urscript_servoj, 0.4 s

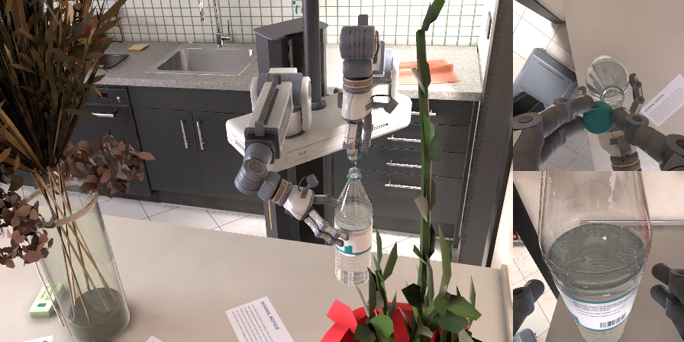R joints 39 85 15 62 -87 -4, 526 -280 164, 57 67 -48, 76 -64 0, 104, tips 0 -62 146, 12 59 147, -12 59 147. L joints -41 114 272 0 -113 165, 532 -245 353, 1 0 -100, 56 -83 0, 20, tips 0 21 145, 12 -13 146, -12 -20 146. Torso joints 680. Camera 1329 -844 918, -78 35 -52, 45 89 -9
servoj([0.6801, 1.4861, 0.015, 1.0738, -1.5098, -0.0697]) # right
rq_move(44) # right
set_thumb([0.000, -0.062, 0.146]) # right
set_index([0.012, 0.059, 0.147]) # right
set_middle([-0.012, 0.059, 0.147]) # right
servoj([-0.7136, 1.9849, 0.272, -0.0071, -1.9787, 2.8715]) # left
rq_move(214) # left
set_thumb([0.000, 0.021, 0.145]) # left
set_index([0.012, -0.013, 0.146]) # left
set_middle([-0.012, -0.020, 0.146]) # left
set_torso([0.680])

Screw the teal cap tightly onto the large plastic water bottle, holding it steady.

servoj([0.6400, 1.4868, 0.017, 1.0758, -1.4752, -0.0487]) # right
rq_move(67) # right
set_thumb([0.000, -0.057, 0.146]) # right
set_index([0.012, 0.052, 0.147]) # right
set_middle([-0.012, 0.052, 0.147]) # right
rq_move(244) # left
set_thumb([0.000, 0.004, 0.138]) # left
set_index([0.012, -0.001, 0.141]) # left
set_middle([-0.012, -0.004, 0.140]) # left
